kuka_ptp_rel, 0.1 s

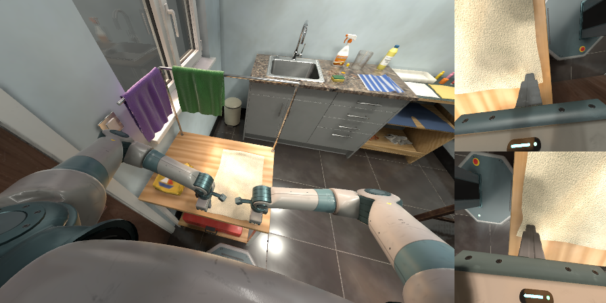R joints 50 24 -102 112 45 -80 6, 362 -54 816, -1 0 -100, 100 0 -1, 0. L joints 57 39 -112 119 44 -70 4, 360 178 816, 0 1 -100, -100 0 0, 0. Torso joints 903. Base. Head 14 52. Camera 127 19 1621, 60 15 -79, 24 -97 0

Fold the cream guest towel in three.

L: PTP_REL {A1 -0.02, A2 -0.05, A3 0.05, A4 -0.05, A5 0.03, A6 -0.02, A7 -0.02}
